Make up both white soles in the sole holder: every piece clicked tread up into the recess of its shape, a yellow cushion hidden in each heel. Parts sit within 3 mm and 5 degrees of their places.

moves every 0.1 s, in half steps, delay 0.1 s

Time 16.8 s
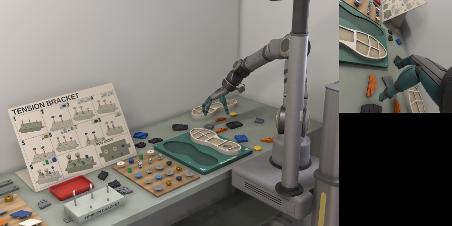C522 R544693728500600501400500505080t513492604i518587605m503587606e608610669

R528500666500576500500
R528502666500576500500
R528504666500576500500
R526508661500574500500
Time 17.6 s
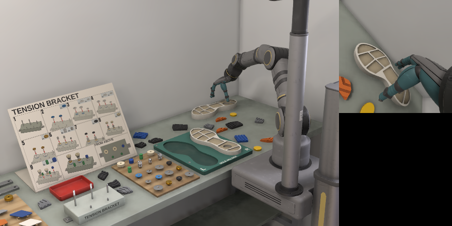C522 R552694776500600499432501574080t513492604i518587605m503587606e598625687

R505516538
R503508517
hold
hold
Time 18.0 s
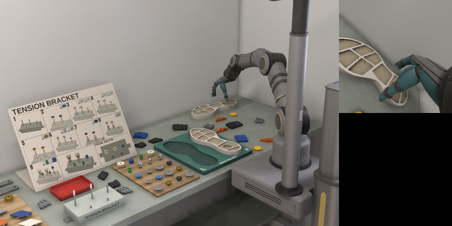C522 R553697783499600499441500581080t513492604i518587605m503587606e594631691

hold
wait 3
R482512500501500498500
R467526499
R456538494
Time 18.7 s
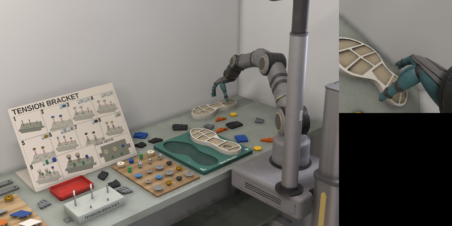C522 R553697783499600500441500581080t513492604i518587605m503587606e594632691

R459544488
R474548489
R486548493
R495536497
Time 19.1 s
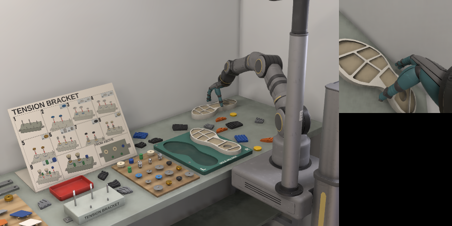C522 R547703781500600500441500581080t513492604i518587605m503587606e590634691

hold
hold
hold
hold
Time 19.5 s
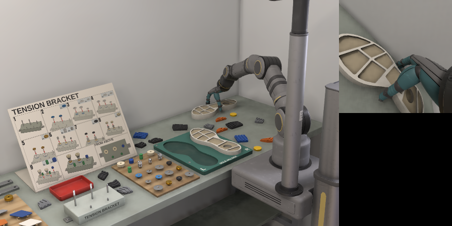C522 R546708781500600500441500581080t513492604i518587605m503587606e590635692

Rt500504500i500498500m500498499
Rt500510500i500493500m500492499
Rt500513500i500489500m500488500
Rt500512500i500489500m500487501
Rt500503500i500497500m500492501
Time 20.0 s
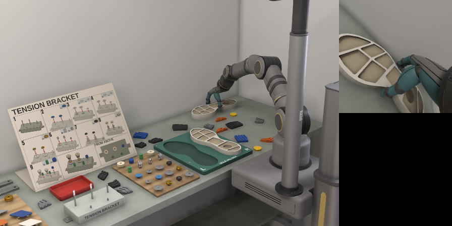C522 R546708781500600500441500581066t513501604i518579605m503580605e590635692

Rt500509501i500495501m500499500
Rt501521499i499489501m500498499
Rt501530497i499483500m500495499
Rt502527497i499482500
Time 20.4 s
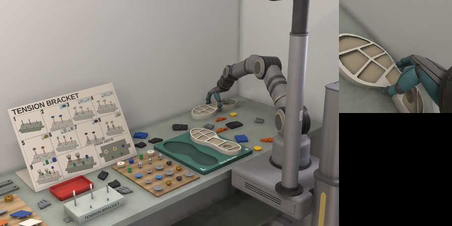C522 R546708781500600500441500581059t513505605i518577606m503575605e590635692

Rt502527496i500479499m500490499
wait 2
R502480501m500491499
R499460497500502500500
R496438482500508500500
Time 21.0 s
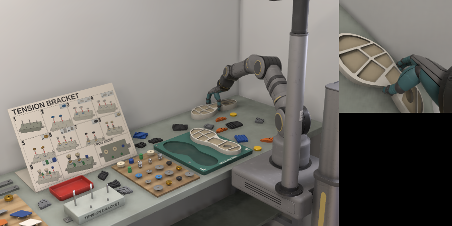C522 R546707781500600500441500581056t513506605i518577606m503574605e590635692

R488428458500516500500
R478430424500528500500
R469440393500538500500
R465456370497548501500
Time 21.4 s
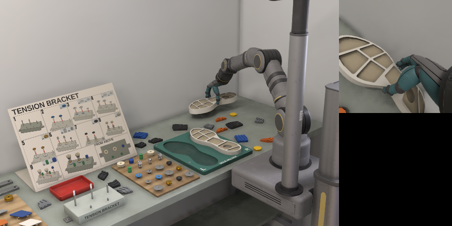C522 R544697775500600500449500586056t513506605i518577606m503574605e588627686

R461466359497552501500
R461474355498554504500
R461478355499556502500
R460484352499556502500
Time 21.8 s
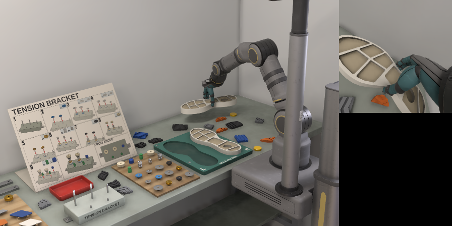C522 R538692753499600500473500596056t513506605i518577606m503574605e580614667

R460488352499556502500
R459492354499556502500
R461494355501556503500
R461496355500556500500t503527496
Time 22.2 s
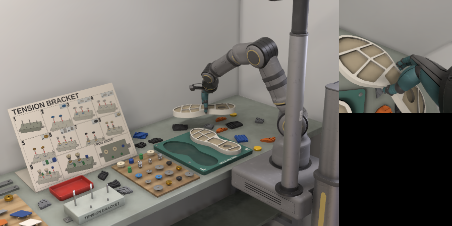C522 R532690730497600500503500600056t513506605i518577606m503574605e576608648

R461498355500556500500
R460502352500556500500
R460504352502556501500
R460508352502556501500
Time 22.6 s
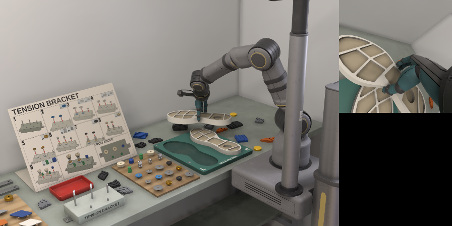C522 R526690708496600501532500595056t513506605i518577606m503574605e576607638

R459512354500556500500
R459516354500554500500
R460522357500554500500
R462528367500548500500
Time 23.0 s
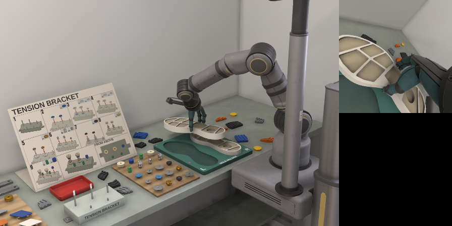C522 R519692685496600503558500581056t514506605i518577606m503574605e572609631

R467534383500544500500
R474540409500534500500
R483540436498524499500
R491530464498514499500
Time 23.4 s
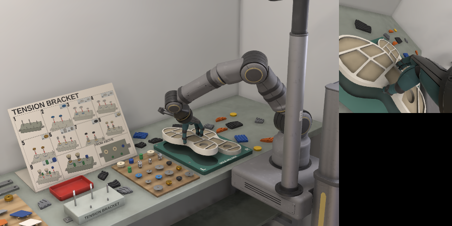C522 R514697667497600504575500566056t514506605i518577606m503574605e565614625

R497518483
hold
hold
hold
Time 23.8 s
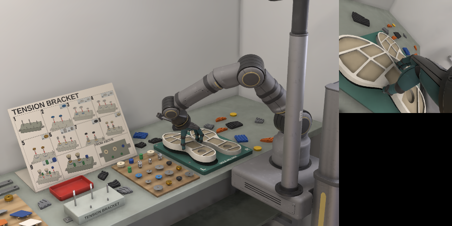C522 R514700664497600504578500563056t514506605i518577606m503574605e562617623

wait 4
R505506503500498500500
R510512503500496500500
R510516503
R508514502
